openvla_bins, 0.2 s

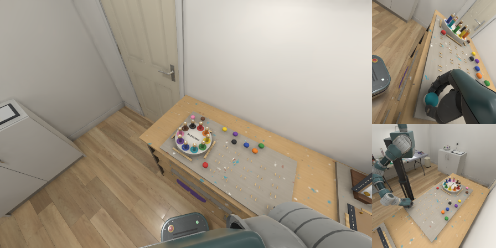R 409 420 539, 0 63 78, -65 -59 48, 22, tips 15 28 124, 24 65 125, 6 65 125, -10 41 63, -21 39 57. Base. Camera 716, 0 -63 -78

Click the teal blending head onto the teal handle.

124 117 121 128 128 128 20 127 125 130 128 128 128 128 128 128 128 128 126 128 129 127 128 128 128
